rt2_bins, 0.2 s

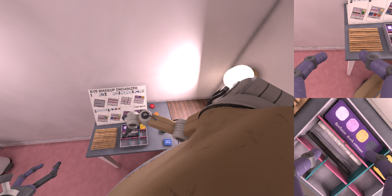R 376 -165 49, 21 3 -98, 14 -99 0, 73, tips 0 -45 146, 0 45 147. L 390 216 260, 62 -44 -64, -58 -82 0, 52, tips 0 34 146, 0 -34 146. Base. Head -41 48. Camera 73 -50 754, 50 -44 -74, -66 -75 0

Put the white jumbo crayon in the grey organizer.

0 129 129 129 126 136 101 108 128 128 128 128 128 128 128 128 128 128 128 128 150 128 128 128 128 128 128 128 128 128 128 128
